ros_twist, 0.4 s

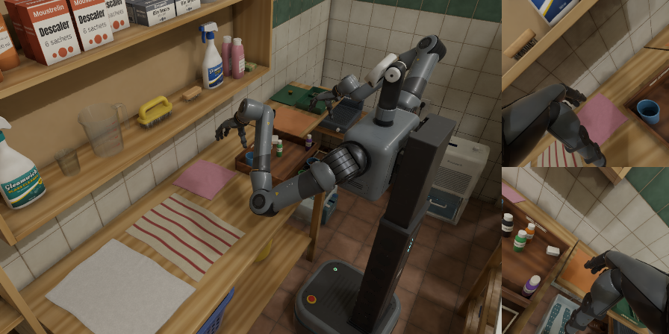R 470 -338 1011, 6 -3 -100, 100 4 6, 96, tips 17 -13 122, 29 106 123, 6 107 125, -18 107 121. L 577 187 1076, 0 0 -100, -100 0 0, 96, tips 17 13 122, 29 -106 123, 6 -107 125, -18 -107 121. Base. Camera -316 1133 1969, 51 -60 -62, -77 -64 0

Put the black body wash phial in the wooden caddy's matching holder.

right_twist: {linear: {x: 0.075, y: -0.019, z: -0.019}, angular: {x: -0.11, y: -0.02, z: 0.29}}
right_gripper: {position: 0.096}
right_thumb: {thumb_x: 0.000, thumb_y: 0.000, thumb_z: 0.000}
right_index: {index_x: 0.000, index_y: 0.000, index_z: 0.000}
right_middle: {middle_x: 0.000, middle_y: 0.000, middle_z: 0.000}
right_ring: {ring_x: 0.000, ring_y: 0.000, ring_z: 0.000}
left_twist: {linear: {x: 0.000, y: 0.000, z: 0.000}, angular: {x: 0.00, y: 0.00, z: 0.00}}
left_gripper: {position: 0.096}
left_thumb: {thumb_x: 0.000, thumb_y: 0.000, thumb_z: 0.000}
left_index: {index_x: 0.000, index_y: 0.000, index_z: 0.000}
left_middle: {middle_x: 0.000, middle_y: 0.000, middle_z: 0.000}
left_ring: {ring_x: 0.000, ring_y: 0.000, ring_z: 0.000}
cmd_vel: {linear: {x: 0.000, y: 0.000}, angular: {z: 0.000}}
